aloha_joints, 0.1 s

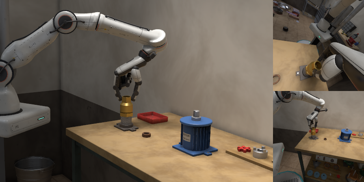R joints -34 46 61 -49 142 135, 515 312 146, 1 -1 -100, -91 -41 0, 21, tips 22 37 176, 21 94 178, 9 64 89, -15 61 79, -31 59 72. Torso joints 498. Base. Camera 1475 -1475 585, -44 87 -20, 89 46 2
[-0.600, 0.795, 1.065, -0.858, 2.472, 2.362, 0.15, 0.022, 0.037, 0.176, 0.021, 0.094, 0.178, 0.009, 0.064, 0.089, -0.015, 0.061, 0.079, -0.031, 0.059, 0.072, 0.498, 0.000, 0.000, 0.000]

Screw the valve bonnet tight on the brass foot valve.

[-0.610, 0.796, 1.064, -0.892, 2.482, 2.312, 0.17, 0.022, 0.035, 0.176, 0.021, 0.094, 0.178, 0.009, 0.064, 0.089, -0.015, 0.062, 0.079, -0.031, 0.059, 0.072, 0.498, 0.000, 0.000, 0.000]
